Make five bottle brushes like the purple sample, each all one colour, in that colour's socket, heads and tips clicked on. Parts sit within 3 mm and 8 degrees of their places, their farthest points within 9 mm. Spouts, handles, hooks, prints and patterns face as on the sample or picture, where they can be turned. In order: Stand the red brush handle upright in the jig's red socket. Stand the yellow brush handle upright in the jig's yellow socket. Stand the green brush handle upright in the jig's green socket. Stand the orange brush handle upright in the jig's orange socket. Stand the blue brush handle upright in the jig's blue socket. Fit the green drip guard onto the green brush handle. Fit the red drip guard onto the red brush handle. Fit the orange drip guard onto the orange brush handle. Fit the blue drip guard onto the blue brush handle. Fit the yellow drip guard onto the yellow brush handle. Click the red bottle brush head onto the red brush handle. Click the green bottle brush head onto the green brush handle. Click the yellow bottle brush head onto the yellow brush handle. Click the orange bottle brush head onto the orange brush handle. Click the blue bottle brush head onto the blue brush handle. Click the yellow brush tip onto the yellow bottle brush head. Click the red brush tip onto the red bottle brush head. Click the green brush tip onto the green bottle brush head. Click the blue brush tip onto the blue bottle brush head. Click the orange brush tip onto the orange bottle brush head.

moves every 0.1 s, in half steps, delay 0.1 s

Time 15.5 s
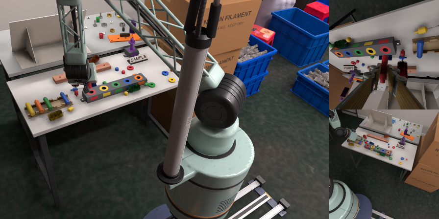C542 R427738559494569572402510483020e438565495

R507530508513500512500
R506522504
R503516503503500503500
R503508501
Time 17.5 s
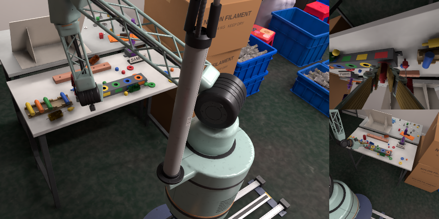C542 R430758562486558580401499483020e426592503

hold
hold
hold
hold
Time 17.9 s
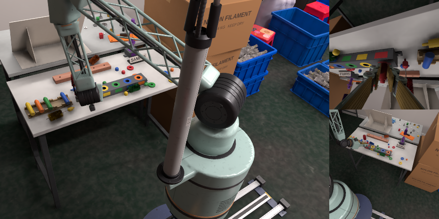C542 R430759562486559580401499483023e426592503

hold
hold
hold
hold
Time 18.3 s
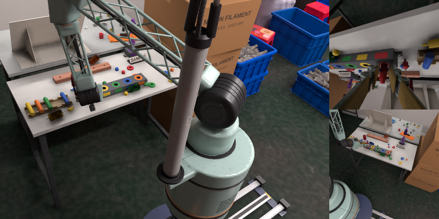C542 R430759562486559580401499483030e426592503

R502484489
R503470478
R491454463493500494500
R475452460486502486500
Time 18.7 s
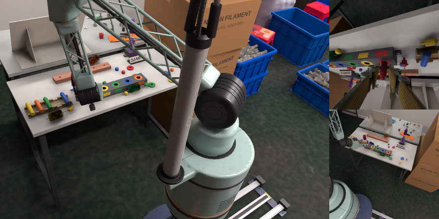C542 R430755559486559579401500483030e426589500

R456456456479504478500
R443464459476506475500
R436476466472506476500
R438480470472504481500
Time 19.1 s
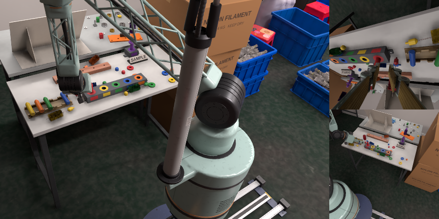C542 R421747551498570571402512485030e431571489

R442486476473504484500
R446488479476502486500
R448490481476502487500
R451490482475502490500
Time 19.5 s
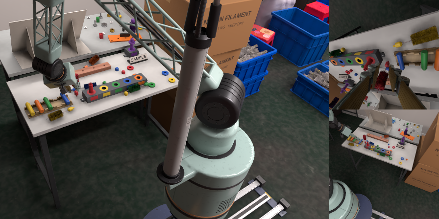C542 R410744546509581558404522485030e435563484

R451492484476500492500
R454492485476500492500
R454494485474500493500
R452494486472500493500
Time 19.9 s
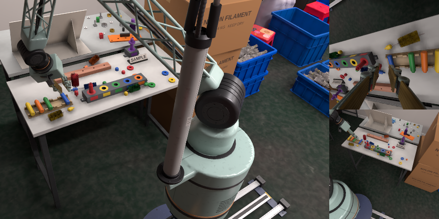C542 R400742542516588544405526482030e436562485

R450494486470498494500
R448496485468498495500
R443498489464496494500
R441504490459496494500
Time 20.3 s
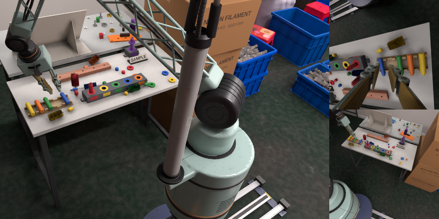C542 R389740539520594526407527476030e436564489

R440508492457494494500
R442510492458494496500
R444510493459492498500
R447512494459492498500
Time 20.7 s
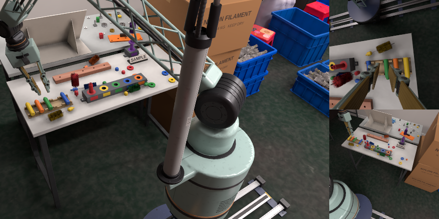C542 R376741537525597500409523465030e432576498

R449514495460492500500
R451520494461492499500
R457524494461490499500
R462528495463490497500
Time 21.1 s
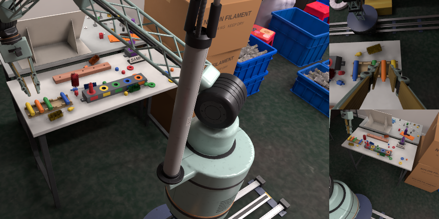C542 R365743535527593476412514454030e427594508

R469532496465490498500
R476536498469492496500
R487534498473494497500
R495534498480496499500
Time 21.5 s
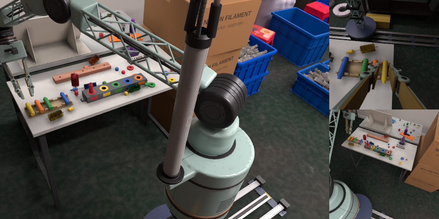C542 R358749534532585458417504445030e423621515

R502526499487498498500
R504520501
R503514501
hold
